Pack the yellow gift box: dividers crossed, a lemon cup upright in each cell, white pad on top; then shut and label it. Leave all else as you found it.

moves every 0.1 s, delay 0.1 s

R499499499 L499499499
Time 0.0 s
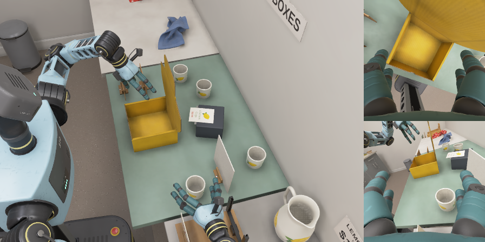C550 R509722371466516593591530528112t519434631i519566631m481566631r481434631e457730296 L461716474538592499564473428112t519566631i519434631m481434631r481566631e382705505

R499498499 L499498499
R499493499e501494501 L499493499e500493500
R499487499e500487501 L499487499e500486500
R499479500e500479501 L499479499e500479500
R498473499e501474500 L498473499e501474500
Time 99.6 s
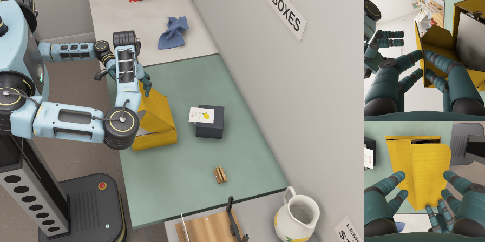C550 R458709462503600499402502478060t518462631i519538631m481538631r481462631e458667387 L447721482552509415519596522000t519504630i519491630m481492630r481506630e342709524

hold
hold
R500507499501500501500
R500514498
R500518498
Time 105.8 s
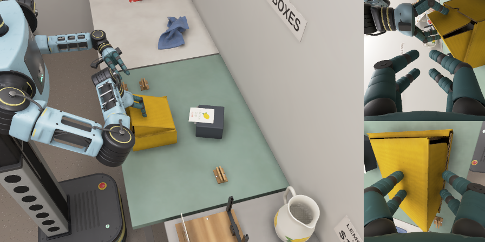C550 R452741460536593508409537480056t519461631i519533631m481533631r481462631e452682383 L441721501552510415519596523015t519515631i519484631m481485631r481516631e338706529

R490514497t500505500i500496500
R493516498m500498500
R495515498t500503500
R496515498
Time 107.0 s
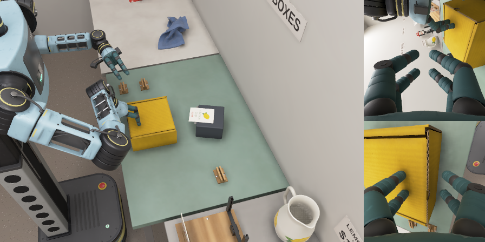C550 R448753460537593508409538480057t519463631i519536631m481536630r481463631e449686383 L440721501552510415519596523015t519515631i519484631m481485631r481516631e338706529

Rm500501500
hold
hold
R498488502500500497500 L506499503500492505500t500507500i500494500m500493500r500506500
R496476505501500495500 L513499508501483510500e488494499
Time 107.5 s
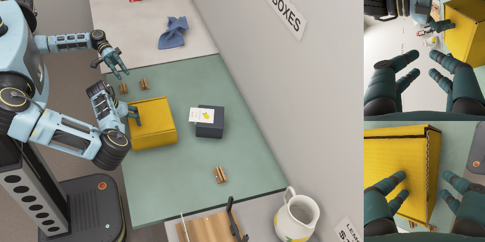C550 R448752460537592508410538480058t519463631i519537631m481537630r481463631e449686384 L441721501554510416517596523017t519516631i519483631m481484631r481516631e338706529

R497465509501500493500t500499500i500502500m500502500r500498500 L520500513501472517500
R503463510502500492500 L522500517502467521500
R523472513501500494500i500501500 L520500519501466521500
R545484514 L517499518501468519500
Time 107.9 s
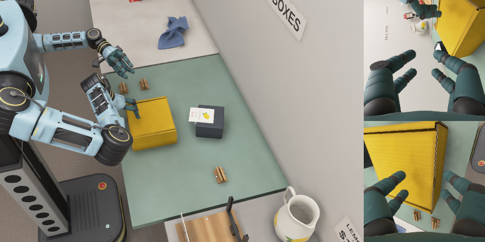C550 R448741463544589510413545481060t519462631i519538631m481538630r481462631e451683387 L448722506573525436490596526027t519522631i519478631m481478631r481521631e332702530

R562494516500500499500 L515499517501471517500e495496503
R569498516 L513498516501472516500e502508488
R571499516 L511498516502472516500e509519470
R571499515 L509499517502471516500
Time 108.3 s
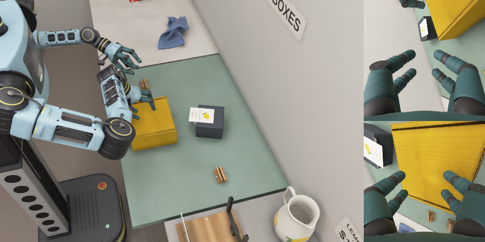C550 R470739469545589509413546481060t519462631i519538631m481538630r481462631e454678389 L454723513583542464462590520028t519522631i519478631m481478631r481522631e332703528

R571498515 L506499516501475514500
R569499515 L504499512501481510500
R560502513 L502499507501489506500
R548506511
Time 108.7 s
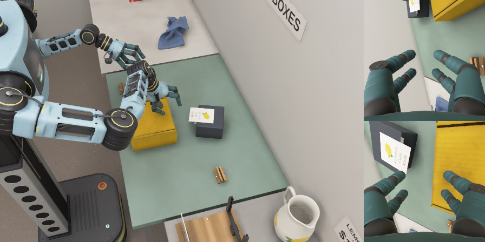C550 R497739474545589509413546481060t519462631i519538631m481538630r481462631e454675396 L457723519582556489444583508028t519522631i519478631m481478631r481522631e337709517

R530514506
R515520503 L498500499
R503523499 L498500498500500500500
R496521498
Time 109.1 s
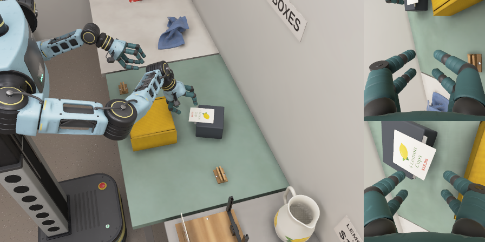C550 R505744476545589509413546481060t519462631i519538631m481538630r481462631e453676402 L457723519582557490443582507028t519522631i519478631m481478631r481522631e337710516

R491514496
R487507496
R485501495
R484500495m500501501
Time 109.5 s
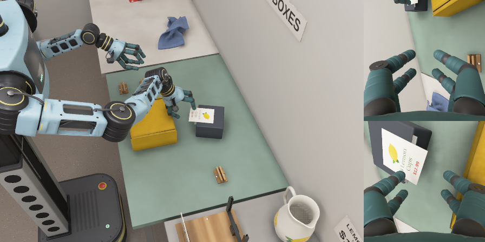C550 R502749475546588510414547481059t519462631i519537631m481537630r481462631e452678400 L457723519581557490443582507028t519522631i519478631m481478631r481522631e337710516

R483500495i500502500 L499499499
R485500495m500503501
R489500496i500503500
hold
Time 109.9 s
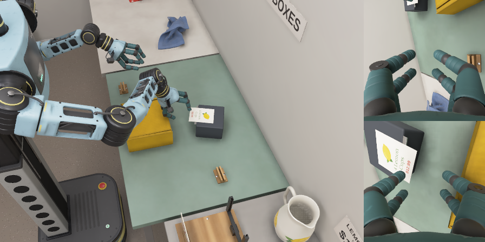C550 R497749474546588510414547481058t519462631i519537631m481537631r481462631e452679398 L457723519582557490443582507028t519522631i519478631m481478631r481522631e338710516

Rm500504500
Ri500503501
Ri500504501
Rm500504500
hold
Rm500505500
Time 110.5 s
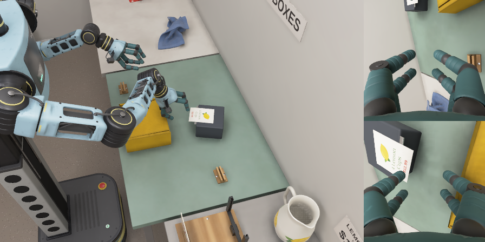C550 R497749474545589510414546481060t519462631i519538632m481537631r481462631e452679397 L457723519582557490443582507028t519522631i519478631m481478631r481522631e338710516

L499499498
hold
Ri500504499
Rm500505499
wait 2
R500489499 L507502492
R501480499 L514505485
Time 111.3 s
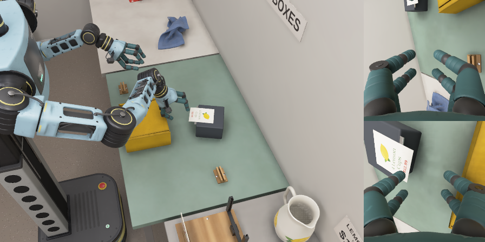C550 R497749474545589510414546481061t519462631i519539631m481539631r481462631e452679397 L457723519581557490443582507028t519522631i519478631m481478631r481522631e338710516

R502480499i500501500m500502500 L514505485e514504507
Ri500498500m500498500 Le506497524
R500496500e502495501 Le500490537
R498497500t500505500i500495500m500495500r500505500 L501500498e501487539
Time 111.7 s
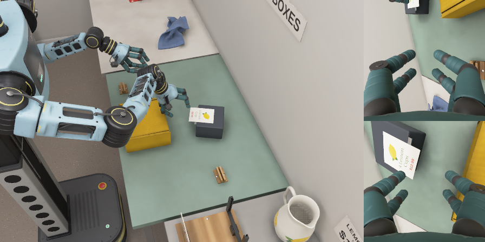C550 R497743474546588510414547481062t519462631i519540631m481540631r481462631e454677396 L461724515581557490443582507028t519522631i519478631m481478631r481522631e341710521

R496490493t500512500i500488500m500488500r500512500 L513505487e516495525
R495481481501500501500t500512500i500488500m500487500r500512500 L529511472e533509502
R490478463501499502500t500505500i500488500m500488500r500511500 L543516459e547519480
R484481446502499503500t500505500i500495500m500495500r500505500 L550518451e553520467
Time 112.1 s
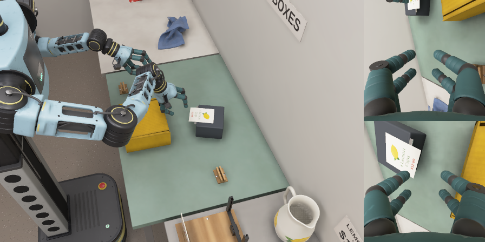C550 R495738469545589511413546481039t519473631i519529631m481529631r481472631e455674389 L469728508582557490443582507028t519522631i519478631m481478631r481522631e350711524

R478484436502499503500t500503500i500495500m500496500r500503500 L552518449e554516462
R475485432502499504500m500497499r500504499 L552518449
R474486432501499504500m500497500r500501500 L551518450
R474486432501499505500t500504499i500494499m500494499r500506499 L551518451
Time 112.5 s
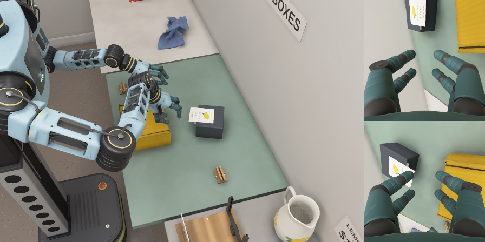C550 R488734450542590514412544481033t519476631i519525631m481525630r481476631e453670365 L485734493581557490443582507028t519522631i519478631m481478631r481522631e368716511

R475486432501499505500t499500500i500499500m500499501r500499501 L547517455
R475486432501499505500t500499500i500501500 L542515460
R476487438501499504500 L531511470
R478488446501499503500r500499500 L520507479
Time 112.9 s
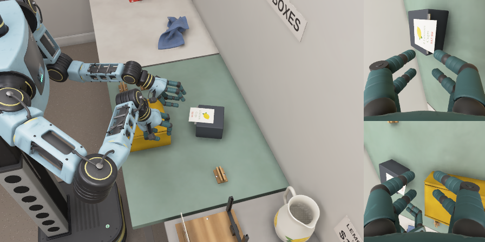C550 R478728424537591516410540481031t519476631i519523631m481524631r481476631e441664342 L503741476582557490443582507028t519522631i519478631m481478631r481522631e383713500

R484491461 L509503489
R489494474500499502500
R494497487
hold
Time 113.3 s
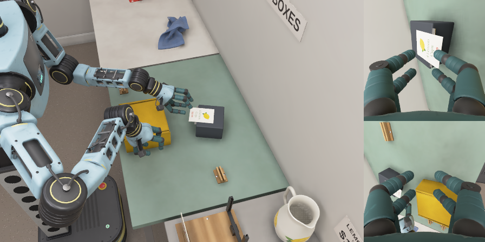C550 R474726413535592518410538480032t519476631i519524631m481524631r481476631e431659332 L505742473582557490443582507028t519522631i519478631m481478631r481522631e386712497

hold
R499499500
hold
R498499500
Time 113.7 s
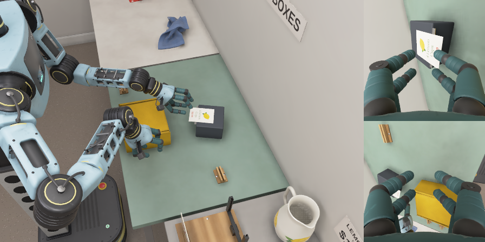C550 R474726412535592518410538480032t519476631i519524631m481524631r481476631e431658332 L505742473581557490443582507028t519522631i519478631m481478631r481522631e386712497

hold
L499499502
L499499503
hold
hold
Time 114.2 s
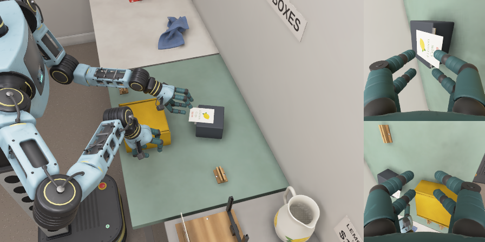C550 R474726412535592517410538480032t519476631i519524631m481524631r481476631e431658332 L505742474581557490443582507028t519522631i519478631m481478631r481522631e386712498

hold
L500507499500501501500
L502515498
L504520497
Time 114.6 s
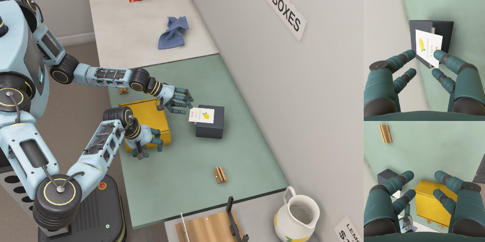C550 R474726412535592517410538480032t519476631i519524631m481524631r481476631e431658332 L506744473581558489443582508028t519522631i519478631m481478631r481522631e387712498

L504521498499501500500
L505518498
L505515499
L507511499
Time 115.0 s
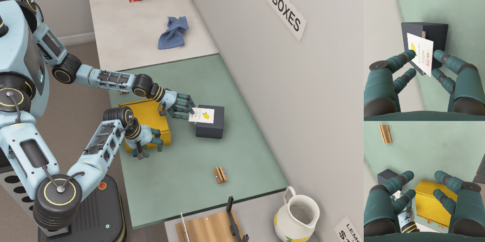C550 R474726412535592517410538480032t519476631i519524631m481524631r481476631e431658332 L508751472581558488443582508028t519522631i519478631m481478631r481522631e389711497

L507508500
L505503500
hold
hold
